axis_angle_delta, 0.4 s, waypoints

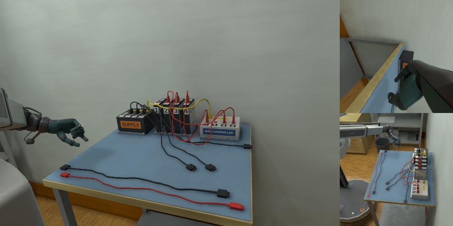R 576 301 47, -2 -80 -60, 100 -2 0, 14, tips 15 24 122, 15 71 123, 6 36 87, -9 31 78, -19 32 70. Base. Camera 1 -329 386, 88 35 -31, 34 -94 -9

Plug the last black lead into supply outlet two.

position: 0.1 0.0 -0.1; rotation: 0.00 1.00 0.03 0.2; gripper: 1.4; thumb: 0.0 0.0 0.0; index: 0.0 0.0 0.0; middle: 0.0 0.0 -0.1; ring: 0.0 0.0 -0.1; little: 0.1 0.0 0.0
base: -5.0 0.0 0.0
